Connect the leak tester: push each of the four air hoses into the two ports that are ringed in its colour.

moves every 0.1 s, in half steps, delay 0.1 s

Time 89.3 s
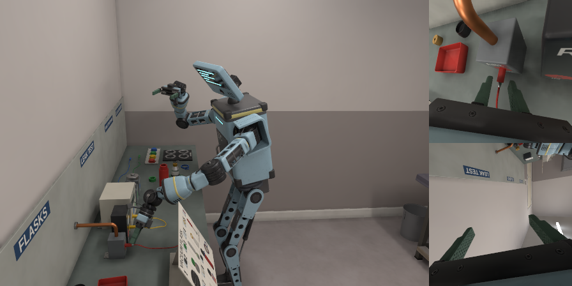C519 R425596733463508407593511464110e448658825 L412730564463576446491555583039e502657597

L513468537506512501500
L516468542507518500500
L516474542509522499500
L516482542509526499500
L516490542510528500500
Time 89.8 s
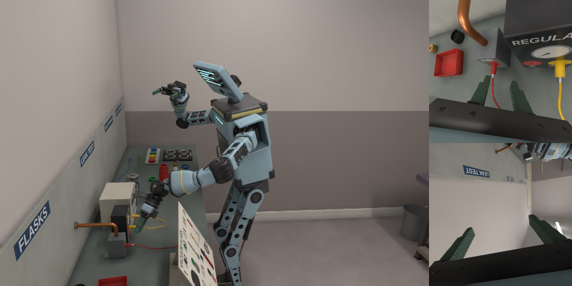C519 R425596733463508407593511464110e448658825 L416722575456579457504550587040e511651590

L516490542512528499500
L516488542511530498500
L516488542511530498500
L518490541511528498500
L518490541511528495500e520482491
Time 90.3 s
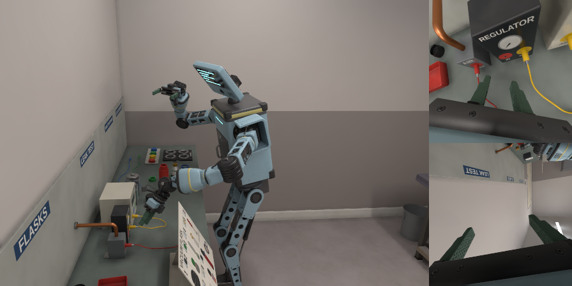C519 R425596733463508407593511464110e448658825 L421719586448582478529541586040e520648586

L518490541511528495500e519480492
L520488540509528496500
L521490541510530493500
L521490541510530493500
L519488543508528494500
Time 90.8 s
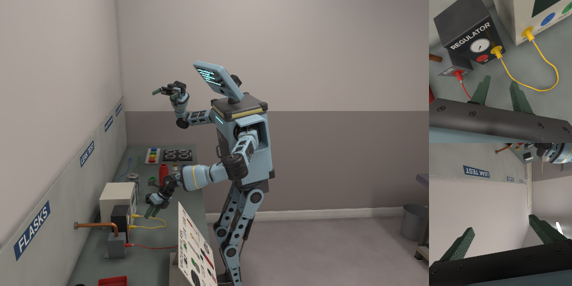C519 R425596733463508407593511464110e449658825 L426716597449586500553531579040e525644583

L521490541508528494500
L526494538510528493500
L531500535509528492500
L537508530507530493500
L543514524507530493500
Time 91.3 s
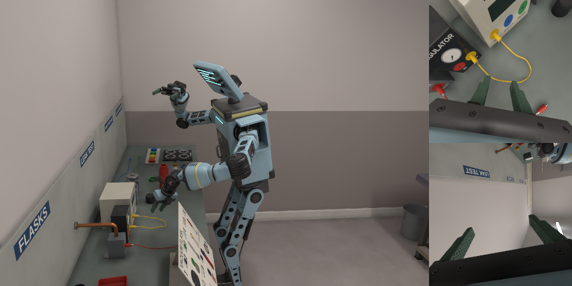C519 R425596733463508407593511464110e449658825 L433715608457588520574522564040e529643582

L550522520506528491500
L556530518505528489500
L556532515505528489500
L558532514505530489500
L557530512505530489500
